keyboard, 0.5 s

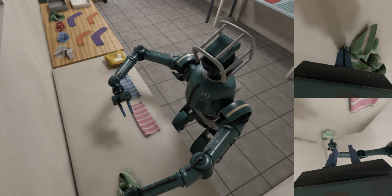R -100 835 579, 41 47 -78, 88 -1 47, 34. L -49 1005 156, -6 100 7, -66 -9 74, 2. Base. Camera 1879, 1 77 64, 100 -1 0

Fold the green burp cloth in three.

L> r8 w2 q1 j1 x2
